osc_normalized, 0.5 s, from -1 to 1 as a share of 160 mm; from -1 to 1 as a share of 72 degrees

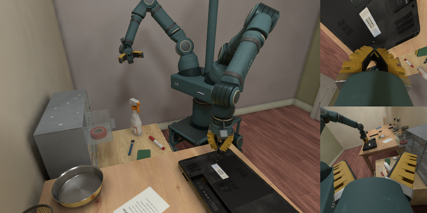R 460 -195 1017, 32 94 -7, 93 -33 -14, 87. L 530 488 830, 0 0 -100, 50 -86 0, 0. Camera 1029 819 1275, -54 -72 -45, -79 61 -4

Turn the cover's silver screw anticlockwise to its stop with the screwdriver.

[0.000, 0.000, 0.000, 0.000, 0.000, 0.000, -1.00, 0.004, 0.003, -0.010, -0.006, 0.000, 0.680, 1.00]
